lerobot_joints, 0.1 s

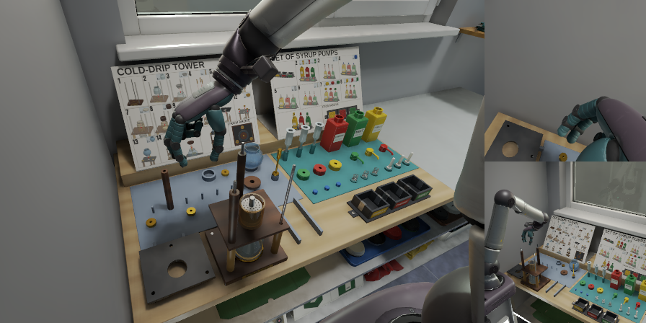R joints 7 26 9 99 41 64 -99, 469 126 1082, -17 6 -98, 15 99 4, 42, tips 15 18 124, 24 75 126, 6 75 126, -10 40 66, -21 39 59. Torso joints 748. Base. Camera 93 226 1383, 69 -36 -63, -41 -91 6
{"j1.pos": 7.4, "j2.pos": 25.9, "j3.pos": 9.1, "j4.pos": 99.1, "j5.pos": 41.1, "j6.pos": 64.4, "j7.pos": -98.6, "grip.pos": 44, "thumb_x.pos": 15.3, "thumb_y.pos": 18.3, "thumb_z.pos": 124.3, "index_x.pos": 23.5, "index_y.pos": 75.2, "index_z.pos": 125.5, "middle_x.pos": 5.9, "middle_y.pos": 75.3, "middle_z.pos": 125.7, "ring_x.pos": -10.3, "ring_y.pos": 40.2, "ring_z.pos": 65.8, "little_x.pos": -21.4, "little_y.pos": 39.0, "little_z.pos": 59.3, "t1.pos": 748.5, "forward.pos": 0.0, "left.pos": 0.0, "turn_left.pos": 0.0}

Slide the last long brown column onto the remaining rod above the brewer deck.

{"j1.pos": 5.3, "j2.pos": 33.9, "j3.pos": 9.9, "j4.pos": 93.0, "j5.pos": 41.4, "j6.pos": 58.4, "j7.pos": -100.2, "grip.pos": 44, "thumb_x.pos": 15.0, "thumb_y.pos": 18.2, "thumb_z.pos": 124.6, "index_x.pos": 23.5, "index_y.pos": 74.8, "index_z.pos": 125.5, "middle_x.pos": 5.9, "middle_y.pos": 75.4, "middle_z.pos": 125.7, "ring_x.pos": -9.9, "ring_y.pos": 40.2, "ring_z.pos": 65.4, "little_x.pos": -21.1, "little_y.pos": 39.1, "little_z.pos": 59.3, "t1.pos": 748.5, "forward.pos": -0.1, "left.pos": 0.0, "turn_left.pos": 0.0}
